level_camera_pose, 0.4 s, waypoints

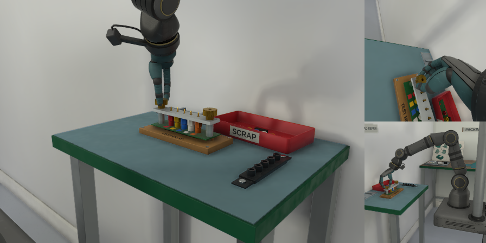R -44 133 647, 0 100 -2, 10 1 99, 18, tips 12 24 105, 20 55 105, 5 55 105. Base. Camera 206, 0 27 96, 100 0 0
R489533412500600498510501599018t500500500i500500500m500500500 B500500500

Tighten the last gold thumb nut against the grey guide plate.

R489533412499600499573501568003t502514496i499494499m500493498
